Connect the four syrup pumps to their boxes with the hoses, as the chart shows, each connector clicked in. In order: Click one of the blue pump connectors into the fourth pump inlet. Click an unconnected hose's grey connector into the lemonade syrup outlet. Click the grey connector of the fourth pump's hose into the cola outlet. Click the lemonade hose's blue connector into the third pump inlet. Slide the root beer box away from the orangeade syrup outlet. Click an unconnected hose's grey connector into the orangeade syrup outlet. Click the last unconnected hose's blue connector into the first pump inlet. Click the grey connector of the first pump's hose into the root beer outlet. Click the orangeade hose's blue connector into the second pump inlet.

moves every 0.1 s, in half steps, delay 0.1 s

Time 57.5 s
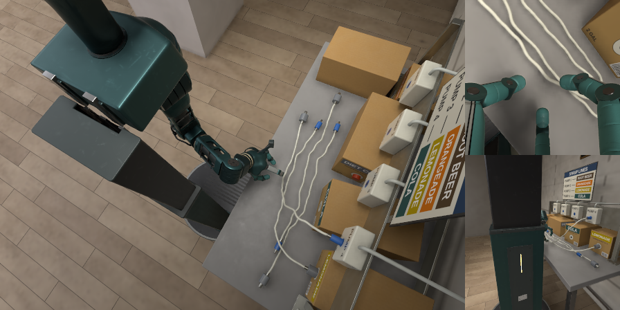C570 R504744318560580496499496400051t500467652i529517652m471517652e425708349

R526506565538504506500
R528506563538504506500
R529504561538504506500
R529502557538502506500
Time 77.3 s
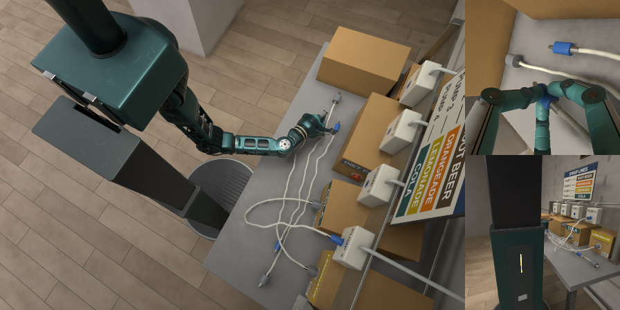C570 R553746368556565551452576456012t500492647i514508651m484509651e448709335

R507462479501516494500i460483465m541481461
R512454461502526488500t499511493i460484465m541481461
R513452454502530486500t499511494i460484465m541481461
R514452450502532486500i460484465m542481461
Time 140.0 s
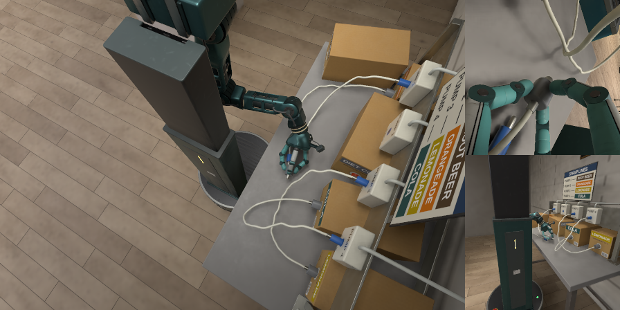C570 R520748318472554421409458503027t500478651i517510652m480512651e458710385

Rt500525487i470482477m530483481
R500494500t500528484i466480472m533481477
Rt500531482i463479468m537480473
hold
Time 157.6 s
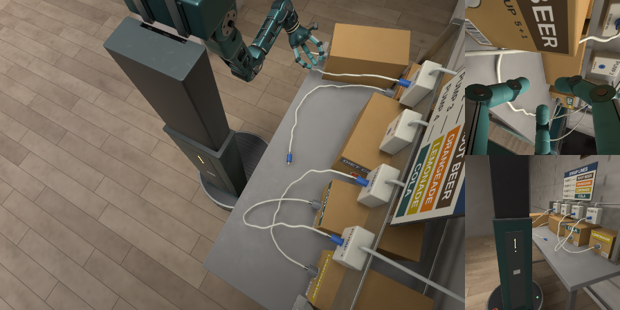C570 R548729425552540424479420444039t500472652i523513652m476514652e479705407

R478512399512532486500
R476512399512532486500
R475514401512532488500
R477514403512532488500
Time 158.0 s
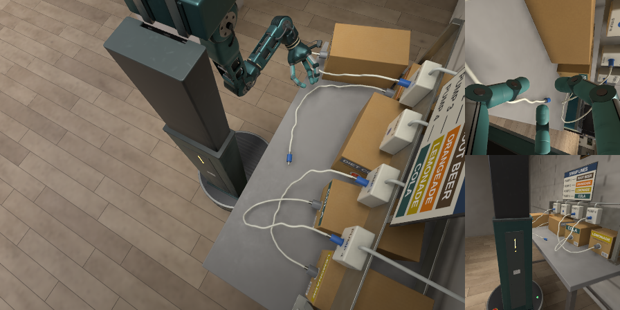C570 R543732403537543418458429444039t500472652i523514653m476514652e473709394

R475516403510532487500
R475516405510532487500
R472516406510532487500
R472516408510532487500
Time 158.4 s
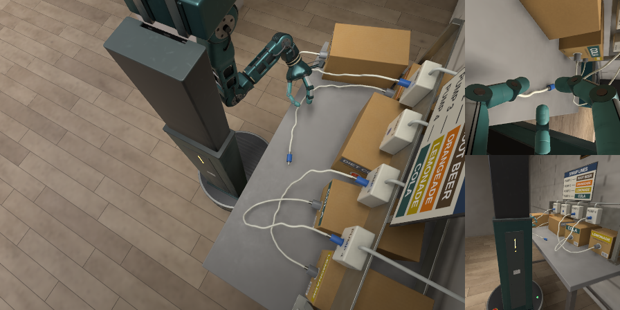C570 R537735383521548415439438450039t500472652i523514653m476514652e464710384

R472516410510532485500
R473516415510534485500
R473516417508534487500
R472518419508532487500
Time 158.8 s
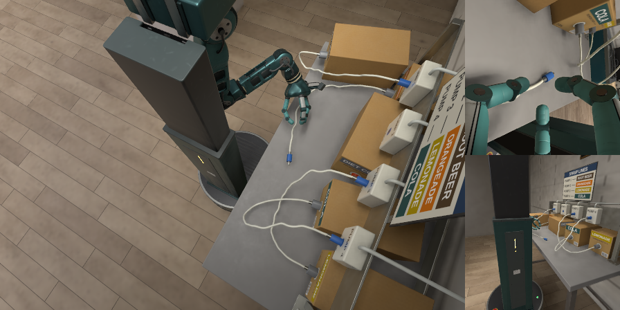C570 R530739364505553416423448463039t500472652i523514653m476514652e455709379

R474518423508530487500
R474518433506528489500
R478518446506524491500
R485520465503514494500
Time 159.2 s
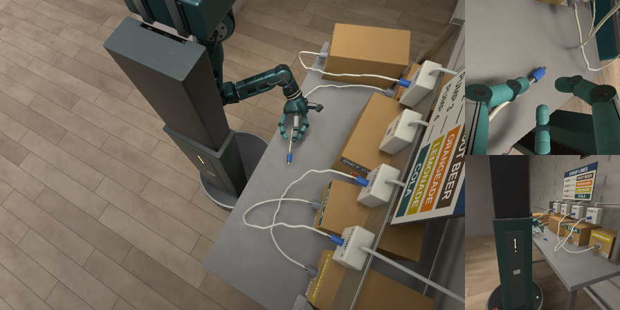C570 R524743348491558419412457479039t500472652i523514653m476514652e449708380

R494520485501506496500
R499512496
hold
hold
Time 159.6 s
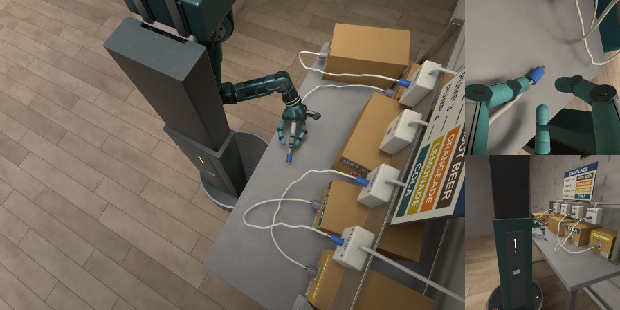C570 R522746345489559420410459483039t500472652i523514653m476514652e447708381

hold
R501506494
R500512486
R498522473
R500532464
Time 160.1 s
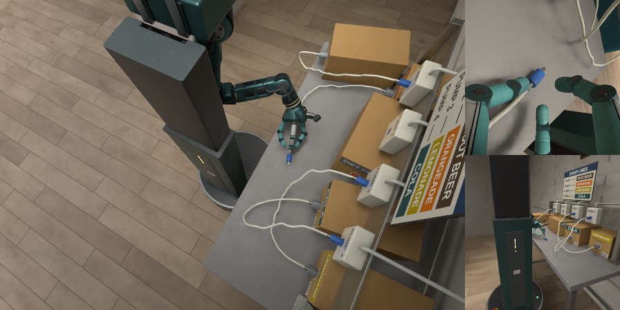C570 R522748343489559420410459483039t500472652i523514653m476514652e447708382

R500534464500502500500
R501532470t500503500i497499500m502499500
R499526482t500508500i493496500m507496500
R500520490t500512500i489494500m510494500
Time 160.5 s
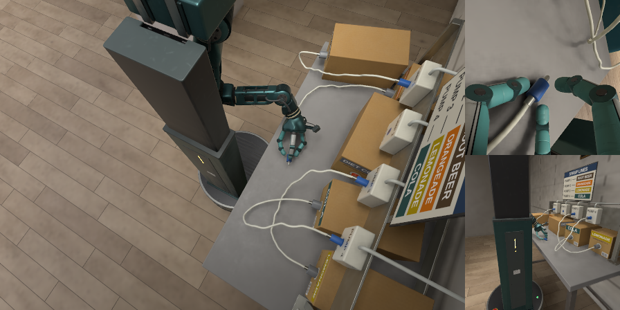C570 R522755336488559420410459484037t500474652i523513653m476514652e447708384

R499512496t500512500i490494500m510494500
R500506498t500503499i495497498m505497498
R498506500t500514492i482490488m519489488
Rt500525483i471483475m532481474
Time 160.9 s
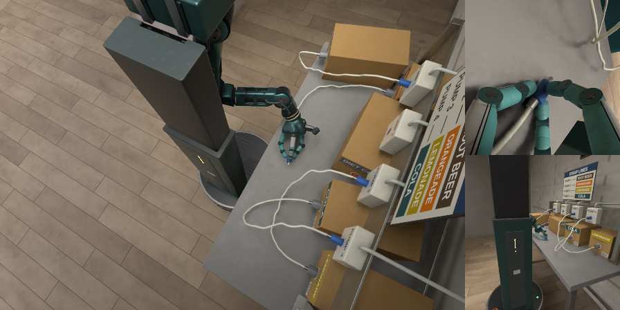C570 R522756335488559420410459484019t500482653i512507652m483510653e448708385

R500506500t500531479i469482471m537479468
Rt500529480m537479467
Ri471483474
Rt500528481
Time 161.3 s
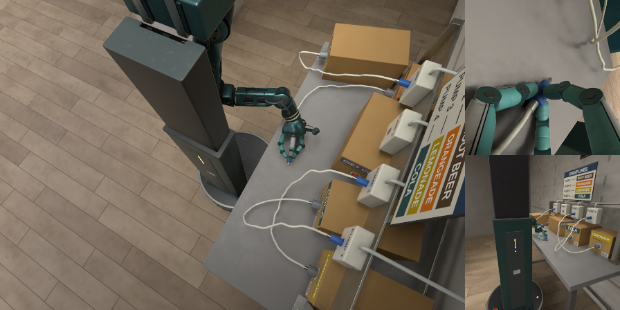C570 R522757335488558419410459484014t500484651i509505648m484509652e448708385

Rm537478467
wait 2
R500504502
R500500502
R500492502i472485477m538478466
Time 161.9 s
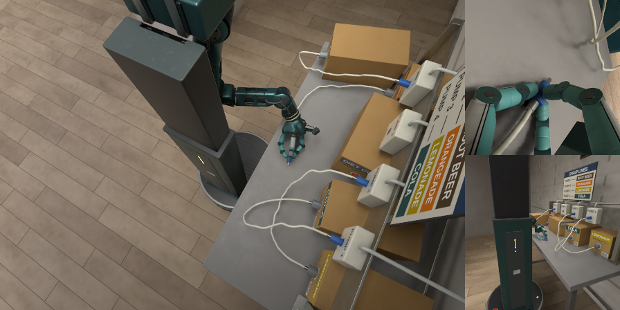C570 R522756335488558419410459484013t500484650i508505647m483510652e448708385

R498482502i477488482
R498476502t500525483m535480469
R500462500t500523485i502501504m533481472
R500462500t500518490i510506512m527485480
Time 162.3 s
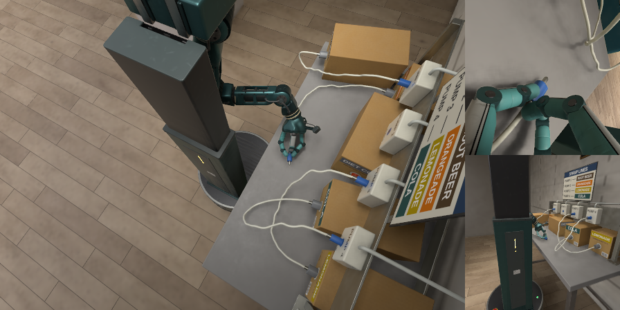C570 R522752335488559420410459483016t500487649i484491628m486508651e447708385

R500470500t500512494i515509515m520488487
R500482500t500509495i515509512m516491490
Ri509505506
Rt500512495i501500502m515491492
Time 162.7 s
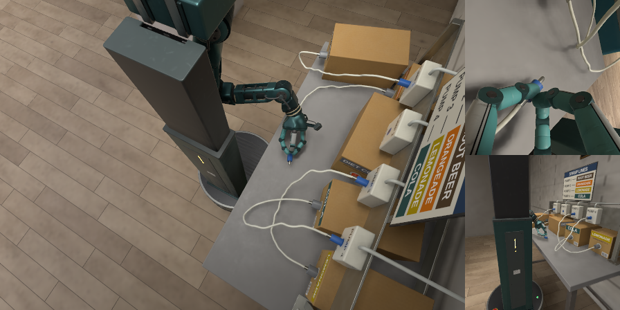C570 R522746335488559420410459483003t500487649i496498641m489506649e447708385

Rt500515494i498499501m518489490
Rt500499503i515509512m497502503
Rt500500501i513507510m499500501
Rt500512494i499499501m515491491
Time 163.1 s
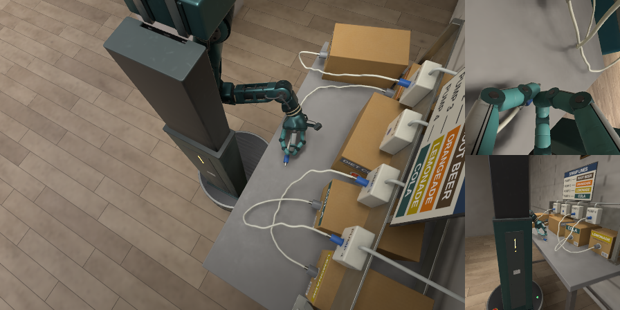C570 R522746335488559420410459483003t500487652i498499644m488507651e447708385

Rt500496500i513508505m497502501
R500500502t500488501i515509503m490506502
R501502504t500482502i519511503m484509503
R501502506
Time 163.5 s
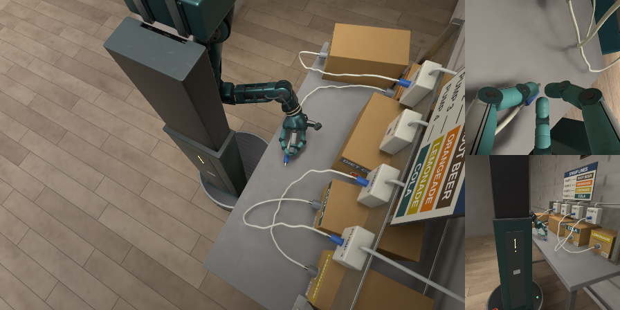C570 R522746335488559420410459483017t500482652i514508651m486508652e447708385

R501502508502500498500
R501502508
R501502508502500498500
R501502508502500500500
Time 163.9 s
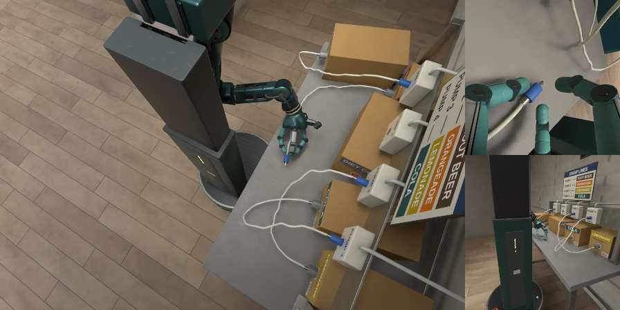C570 R522747337489560421410460483038t500473652i524514652m476514653e447708384

R501502508502500500500
R501502508
R501502506502500500500
hold
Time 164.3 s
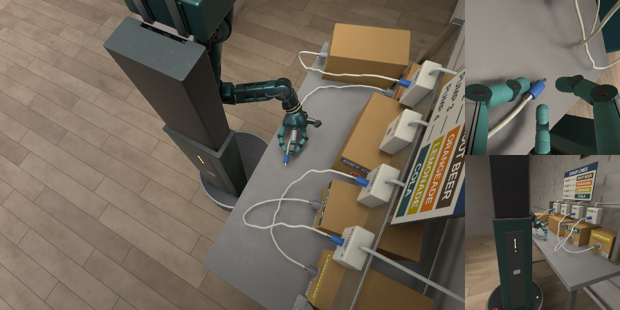C570 R522747339489561421410460482039t500473652i524514652m476514653e447708384

hold
hold
R497504495
R493510491500504498500
R486520486500506498500
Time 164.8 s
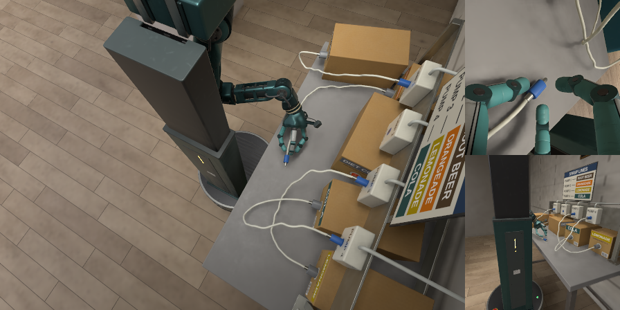C570 R522748338488561422410460482039t500473652i524514652m476514653e447708384

R485528481500508500500
R487530482500508500500
R492528485t500502500i498499500m503498500
R495524491500502500500t500507500i493496500m507496500
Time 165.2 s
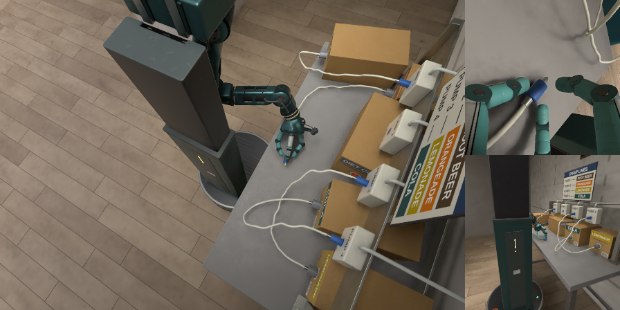C570 R519754335484562423409461487039t500473652i524514652m476514653e447708385

R497518495t500511500i490494500m511494500
R498510498t500511500i490494500m510494500
R500506500t500502499i496498498m505497498
R500506500t500508495i489494493m514492491
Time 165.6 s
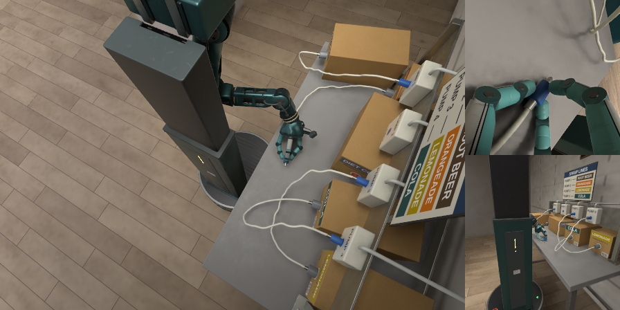C570 R519756334484561423409461488020t500481653i515509652m483510654e447708386

Rt500516490i481489486m524486483
R500506500t500520488i478487484m527484480
Rt500520489i481489486m526485481
R500508502t500519490i482489487
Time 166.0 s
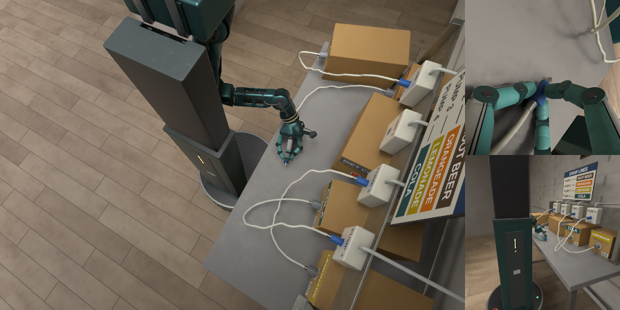C570 R519757333484561422409461488015t500482650i510506648m485509652e447708386

Ri483490489
hold
hold
R500504500t500517491i484491490m525485482
R500500500t500516492i485491491m524485483
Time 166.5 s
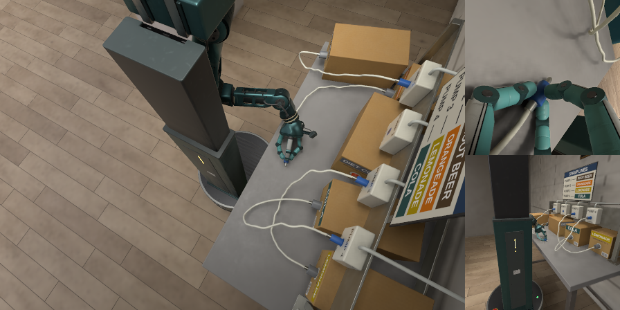C570 R519757333484561422409461488015t500482650i510506648m485509652e447708386

R500492502i486492491m524486483
R500484502t500515492i487492492m523486484
R500472500i489494493m523486484
R498464500t500510495i497498498m516489489
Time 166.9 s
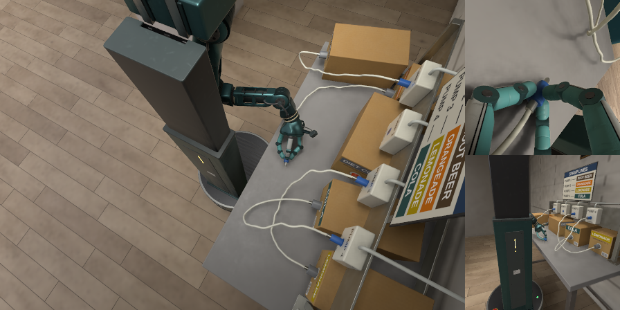C570 R519754334484561423409461488014t500482651i508505647m485509652e447708386

R500462500t500510496i497499499m516490490
R500466500m516489490
R502480500m516489490
R500492500m515489490
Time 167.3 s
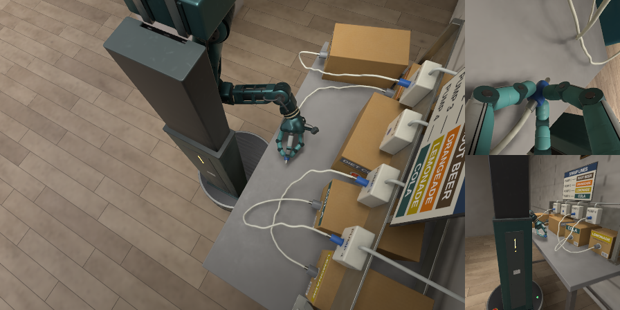C570 R518747334484562423409461488014t500482651i508505647m484509652e446708386

Rm515489490
Ri498499499m515489490
Rm515488490
Rm515488490
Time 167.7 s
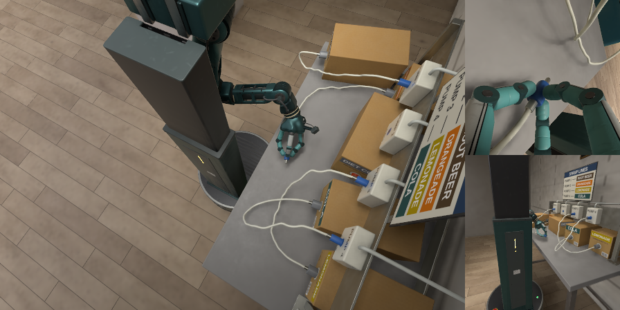C570 R518747334484562423409461488014t500482651i509505647m484509652e446708386

Rm515488490
Rm515488490
Rm514488490
R502494500500498500500m514487490
R506482501500496500500m514487490
R518466503500488500500m514487490
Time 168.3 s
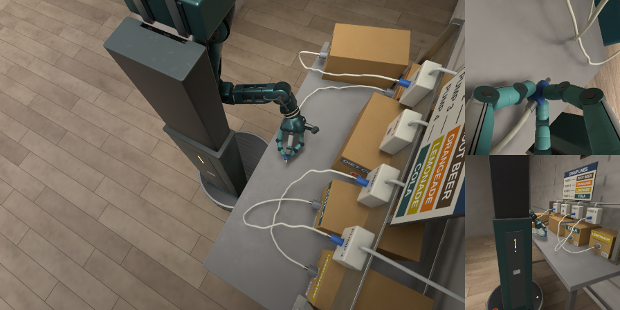C570 R519746334484561423409461487015t500482651i509505647m484509652e446708386

R536452506500478500500m514487490
R549448510498468500500t499511495i498499500m514487490
R557446511498464500500t499511494i499499500m514487490
R557446511498464500500t499511494m514487490
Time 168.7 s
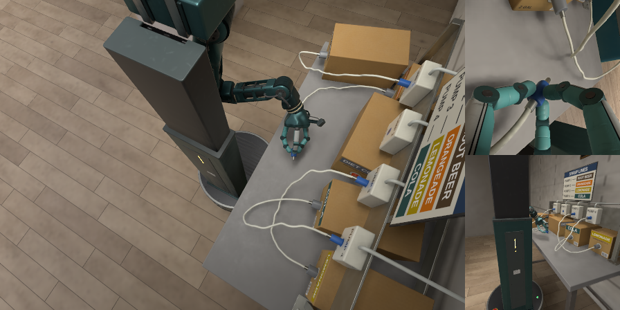C570 R526738335496561421412461474015t500482651i509505648m484509652e448708386

R557448511498464500500t499512494i497498498m515486489
R555450513498462500500t499511495i498498499m514486490
R555450513498462498500t499511495i498499499m514486490
R555450511498464498500t499513493i496497498m516485488
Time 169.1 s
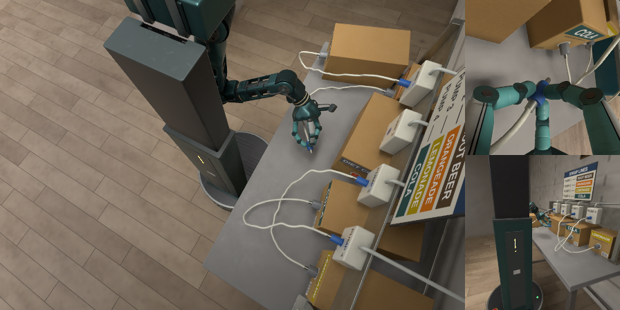C570 R538727337518560422422460452015t500482651i509505648m485509652e454709385

R555452511496464497500t499512494i498498499m514486489
R553454512496464499500t499512494m515485489
R551454512496462499500t499511495i499499500m514486490
R551454510496462497500t499512494i498498499m515485489
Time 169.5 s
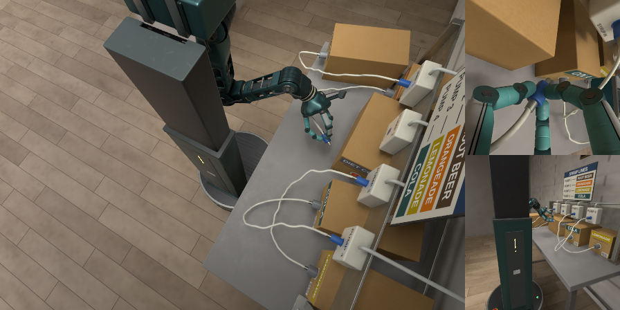C570 R550716340539558428436460434015t500482651i509505648m485509651e462710384

R551456510496464497500t499511495i499499500m514486490
R551456510496464497500t499512494m514486490
R551458508498464498500t499512494m514486490
R554458505498464498500t499513494i498498499m515485489
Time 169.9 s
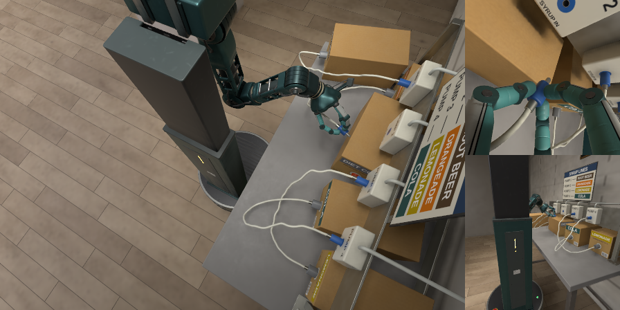C570 R562707342558555439456459420015t500482651i509505648m485509651e472709380

R554460503496464497500t499512494i499499499m514485490
R557466497496468497500t499512494i499499499m514485490
R556480489498478498500t499512494i499499499m514485490
R547492485500488498500t499512494i499499500m514485490
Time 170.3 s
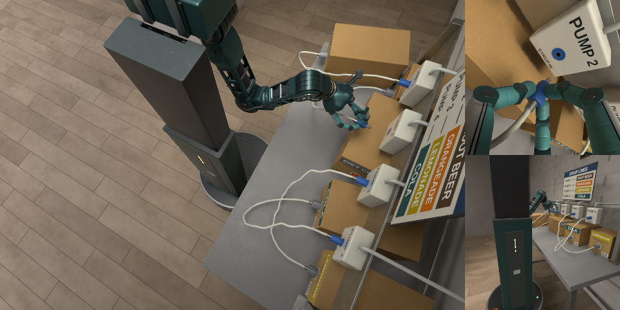C570 R574698343572552455476457413015t500482651i510506648m485509651e485707373

R532500487t499512494i499499500m514485490
R518502491t499512494i499499500m514485490
Rt499512494i499498499m514485490
R500500500t499512494i498498499m514485490
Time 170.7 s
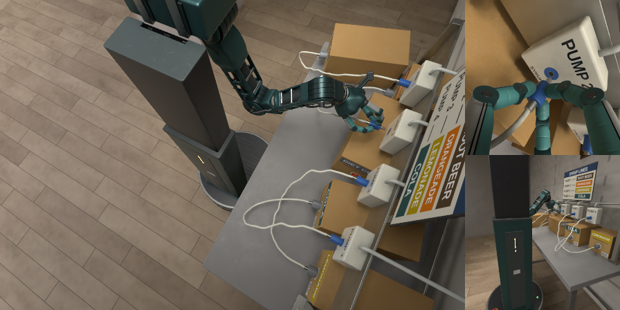C570 R582698340575552459481457412016t500482651i510506649m485509651e491704370

Rt499512494i498498499m514485490
Rt499512494i499498499m514485490
Rt499512494i499498499m514485490
Rt499512494i499498499m514485490
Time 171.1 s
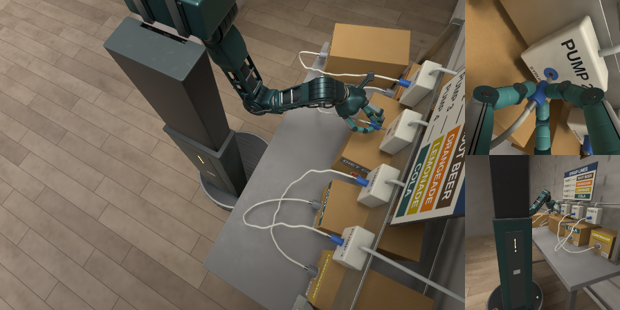C570 R582698340575552459481457412016t500482651i510506649m485509651e491704370

Rt499512494i499498500m514485490
Rt499512494i499498500m514485490
Rt499512494i499498500m514485490
Rt499512494i499498499m514485490
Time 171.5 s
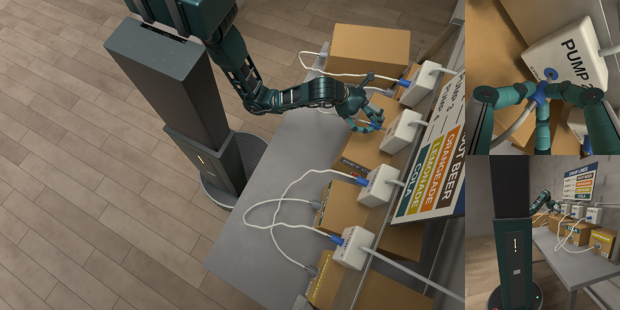C570 R582698340575552459481458412016t500482651i510506649m485509651e491704370

Rt499512494i499498499m514485490
Rt499512494i499498499m514485490
Rt499512494i499498499m513485490
Rt499512494i499498499m513485490
Rt499512494i499498499m513485490
Rt499512494i499498500m513485490
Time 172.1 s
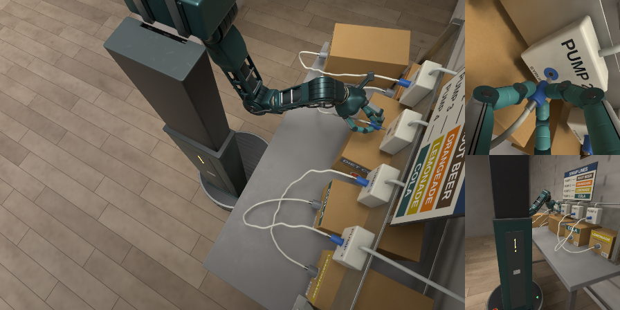C570 R582698340575552459481458412016t500482651i510506649m485509651e491704370

R500500500t499512494i499498500m513484490
R502500500501498506500t499513494i499498500m513484490
R504500499504498511500t499513494i499498499m513484490
R507500497505500509500t499513494i499498499m513484490
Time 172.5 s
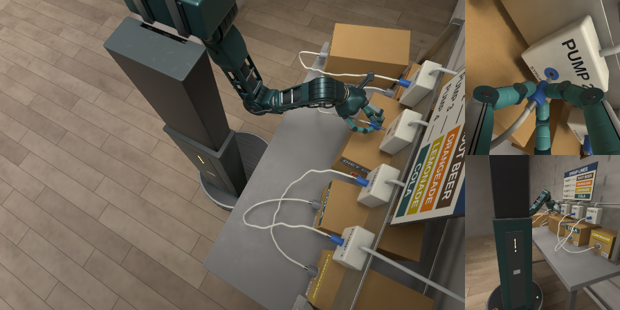C570 R582698340574553459482457411016t500482651i510506649m485509651e492704370

R509502495503500505500t499513494i499498499m513484490
R509500495t499513494i499498499m513484490
R509498495t499513494i499498499m513484490
R509500495t499513494i499498500m513484490
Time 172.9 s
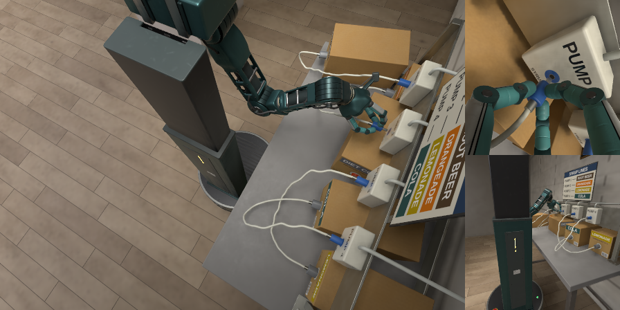C570 R584698339572557461484459410016t500482651i510506649m485509651e495702368

R509500495t499513494i499498500m513484490
R509498495t499513494i499498500m513484490
R507498495t499513494i499498499m513484490
R505500497t499513494i499498499m513484490
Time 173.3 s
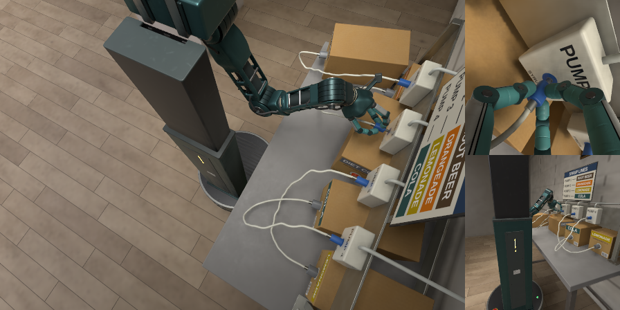C570 R585698338572557461484459410016t500482651i510506649m484509651e496702367

Rt499514492i497496497m515483488
Rt499516491i494495496m517482486
Rt499518490i492494495m520481485
Rt499520489i489492493m523479482
